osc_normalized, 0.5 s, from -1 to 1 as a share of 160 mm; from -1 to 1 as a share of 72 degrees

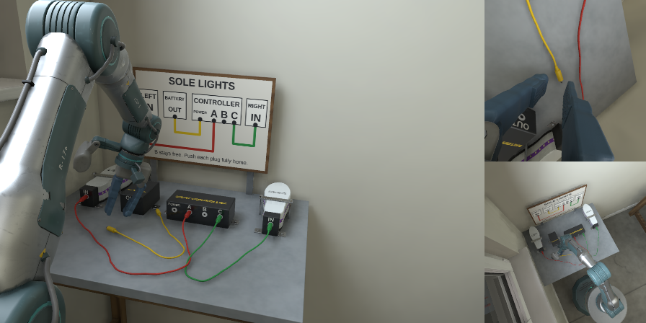R 583 138 64, -16 32 -93, -45 82 36, 30. Base. Camera -212 -285 521, 94 9 -34, 12 -99 6

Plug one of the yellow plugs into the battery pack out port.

[0.038, -0.047, -0.018, -0.003, 0.000, 0.350, 0.33, 0.000, 0.000, 0.000]
